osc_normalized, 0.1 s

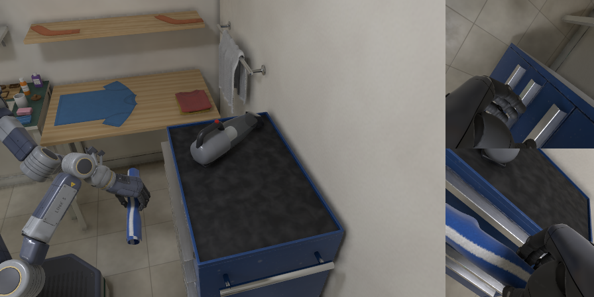R 525 -194 1012, 0 0 -100, 100 7 0, 28, tips 17 23 125, 21 66 126, 4 65 125, -12 63 122, -27 61 109. L 520 175 732, 97 -20 -16, 12 -23 97, 38, tips 15 -21 124, 21 -73 125, 4 -73 125, -12 -74 122, -28 -76 109. Base. Camera 609 -949 1826, 20 74 -64, 97 -26 0

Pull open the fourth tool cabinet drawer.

[0.000, 0.000, 0.000, 0.000, 0.000, 0.000, 0.74, 0.000, 0.000, 0.000, 0.000, 0.006, 0.001, 0.000, 0.000, 0.000, 0.002, 0.008, 0.003, 0.000, 0.000, 0.000, 0.045, -0.060, -0.121, -0.074, -0.001, 0.088, 0.21, 0.000, 0.000, 0.000, 0.000, 0.000, 0.000, 0.000, 0.000, 0.000, 0.000, 0.000, 0.000, 0.000, 0.000, 0.000, 0.000, 0.000, 0.000]
